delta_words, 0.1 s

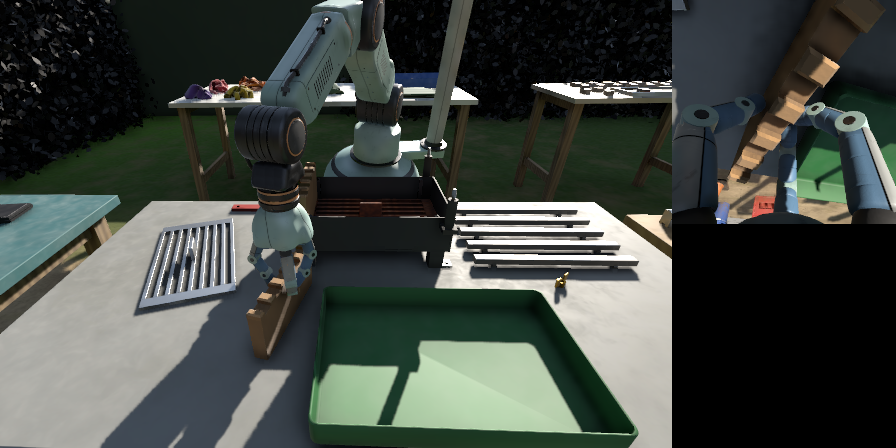R -88 375 452, 0 100 -1, 96 0 -30, 22, tips 0 -29 147, 9 11 142, -9 11 142. Base. Camera 451, -1 50 87, 100 2 0

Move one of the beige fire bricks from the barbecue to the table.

R right 0 open 32t500493500i521507503m479507503 B500500500
